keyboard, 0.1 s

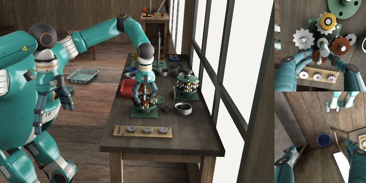R -242 386 684, 1 100 0, 33 -1 94, 126, tips 0 -75 146, 12 74 147, -12 74 147. L 39 541 1132, 0 100 0, 100 0 9, 38, tips 0 27 146, 12 -28 147, -12 -28 147. Base. Camera 633, 0 41 91, 100 -1 0

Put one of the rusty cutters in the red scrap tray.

L> x17 thumb 0 -7 -2 index 0 6 -1 middle 0 6 -1
